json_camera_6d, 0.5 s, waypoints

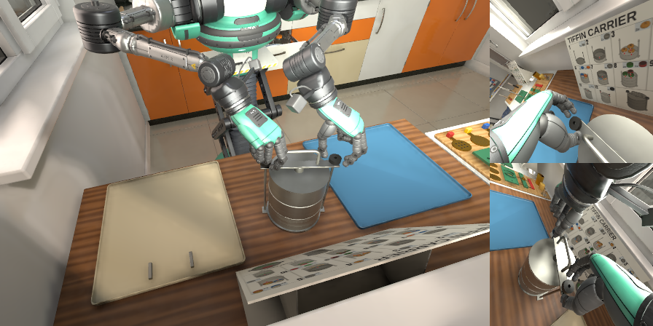R 48 -10 598, 5 71 70, 80 40 -46, 34, tips 15 22 124, 24 72 125, 6 71 125, -10 40 66, -21 39 59. L 209 -16 592, 4 71 71, -90 -28 33, 34, tips 15 -22 124, 24 -71 125, 6 -72 125, -10 -40 66, -22 -39 60. Base. Camera 624, -5 -71 -70
{"right": {"position": [0.048, -0.010, 0.598], "rotation": [0.603, -0.582, 0.546, 0.796, 0.396, -0.457], "gripper": 0.034, "thumb": [0.015, 0.022, 0.124], "index": [0.024, 0.072, 0.125], "middle": [0.006, 0.071, 0.125], "ring": [-0.010, 0.040, 0.066], "little": [-0.021, 0.039, 0.059]}, "left": {"position": [0.209, -0.016, 0.592], "rotation": [-0.425, 0.652, -0.627, -0.904, -0.276, 0.326], "gripper": 0.034, "thumb": [0.015, -0.022, 0.124], "index": [0.024, -0.071, 0.125], "middle": [0.006, -0.072, 0.125], "ring": [-0.010, -0.040, 0.066], "little": [-0.022, -0.039, 0.060]}, "base": [0.000, 0.000, 0.000]}

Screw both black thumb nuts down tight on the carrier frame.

{"right": {"position": [0.048, -0.009, 0.598], "rotation": [0.613, -0.577, 0.539, 0.788, 0.404, -0.464], "gripper": 0.027, "thumb": [0.015, 0.027, 0.124], "index": [0.024, 0.067, 0.125], "middle": [0.006, 0.066, 0.125], "ring": [-0.010, 0.040, 0.066], "little": [-0.021, 0.039, 0.059]}, "left": {"position": [0.209, -0.014, 0.593], "rotation": [-0.438, 0.648, -0.623, -0.898, -0.279, 0.340], "gripper": 0.027, "thumb": [0.015, -0.027, 0.124], "index": [0.023, -0.067, 0.125], "middle": [0.006, -0.067, 0.125], "ring": [-0.010, -0.040, 0.066], "little": [-0.021, -0.039, 0.059]}, "base": [0.000, 0.000, 0.000]}
